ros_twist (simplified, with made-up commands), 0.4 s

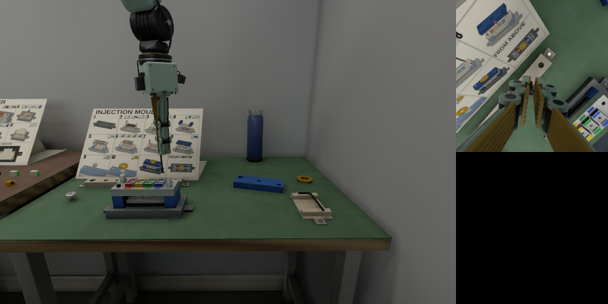R 774 -302 912, 0 0 -100, -85 -52 0, 7. Base. Camera 97 -494 1089, 96 -1 -28, -1 -100 -1

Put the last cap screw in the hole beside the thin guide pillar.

twist: {linear: {x: -0.148, y: -0.062, z: 0.131}, angular: {x: -0.01, y: -0.01, z: 0.51}}
gripper: {position: 0.005}
cmd_vel: {linear: {x: 0.000, y: 0.000}, angular: {z: 0.000}}
